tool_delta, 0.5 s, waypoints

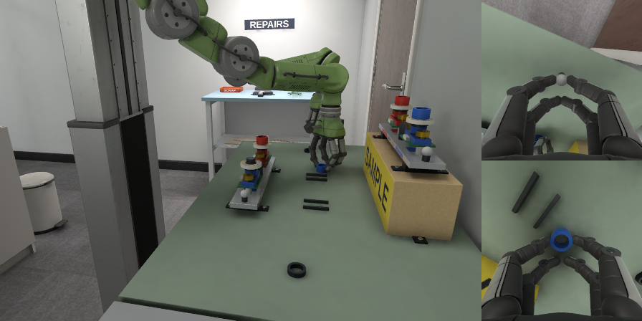R 258 345 958, 0 100 0, -49 0 87, 28, tips 18 -22 147, 18 22 147, -18 10 143, -18 -10 143. L 290 305 1176, 0 100 0, 99 0 12, 13, tips 19 14 146, 18 -15 146, -18 -6 142, -18 5 142. Base. Camera 366, -1 33 95, 100 2 0

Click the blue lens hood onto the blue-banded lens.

R502499479500500500484t500510497i500486496m500499500r500501500 L490484480500500480487t500487495i500519492m500509496r500492496 B500500500
